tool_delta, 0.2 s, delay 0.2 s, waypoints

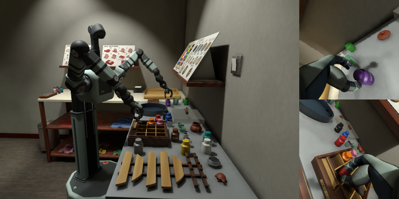R -74 371 1015, -1 100 1, 95 0 30, 13, tips 13 26 104, 20 51 106, 5 52 105, -8 36 47. L 183 384 1643, 0 100 -1, -88 0 -47, 48, tips 13 -9 105, 20 -70 105, 6 -70 105, -8 -34 55. Base. Camera 1282, 0 25 97, 100 -1 0

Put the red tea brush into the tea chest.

R471485503500500519488t502513496i499493498m499493497r500500500 L500499501500500502501i499500501m500500500r500500500 B500500499
